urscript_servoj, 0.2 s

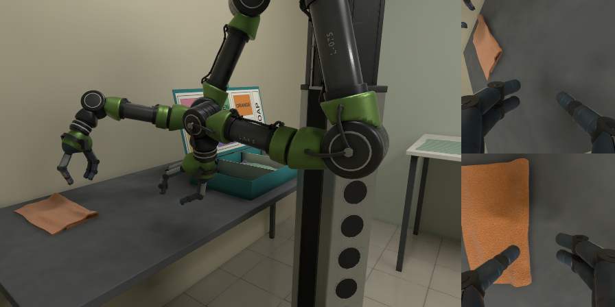R joints 3 17 84 29 -73 124, 629 -211 97, 7 -7 -100, -65 -76 1, 44, tips 0 -31 145, 12 30 146, -12 30 147. L joints -42 -23 124 13 -93 30, 330 -9 98, 59 -34 -74, -78 2 -63, 44, tips 0 31 145, 12 -30 146, -12 -30 146. Torso joints 678. Base. Camera 309 799 399, -16 -96 -23, -99 16 0
servoj([0.0573, 0.2924, 1.4742, 0.5038, -1.2816, 2.1561]) # right
rq_move(166) # right
set_thumb([0.000, -0.031, 0.145]) # right
set_index([0.012, 0.030, 0.146]) # right
set_middle([-0.012, 0.030, 0.147]) # right
servoj([-0.7324, -0.4027, 2.1604, 0.2206, -1.6224, 0.5242]) # left
rq_move(166) # left
set_thumb([0.000, 0.031, 0.145]) # left
set_index([0.012, -0.030, 0.146]) # left
set_middle([-0.012, -0.030, 0.146]) # left
set_torso([0.678])
set_base([0.000, 0.000, 0.0000])

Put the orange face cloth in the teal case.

servoj([0.0749, 0.3522, 1.3896, 0.5129, -1.2769, 2.1493]) # right
rq_move(165) # right
set_thumb([0.000, -0.032, 0.145]) # right
set_middle([-0.012, 0.030, 0.146]) # right
servoj([-0.7329, -0.4081, 2.1539, 0.1441, -1.6106, 0.3381]) # left
